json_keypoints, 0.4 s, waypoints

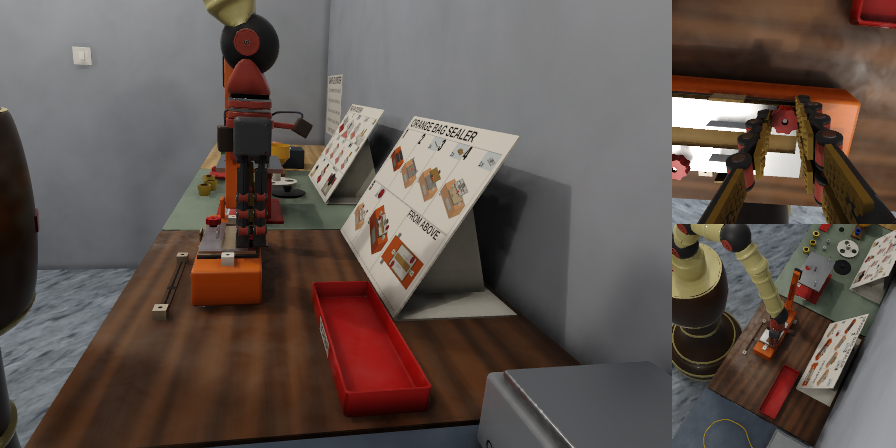R 492 -242 90, -1 0 -100, -24 -97 0, 23. Base. Camera 242 -908 312, 50 82 -28, 86 -51 5
{"arm": {"points": [492.5, -241.4, 209.6, 496.7, -220.6, 89.5, 486.6, -262.5, 89.7]}, "base": [0.0, 0.0, 0.000]}

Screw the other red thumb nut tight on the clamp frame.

{"arm": {"points": [491.5, -242.1, 209.8, 497.6, -216.4, 89.8, 485.0, -268.0, 89.8]}, "base": [-0.1, -0.1, 0.000]}
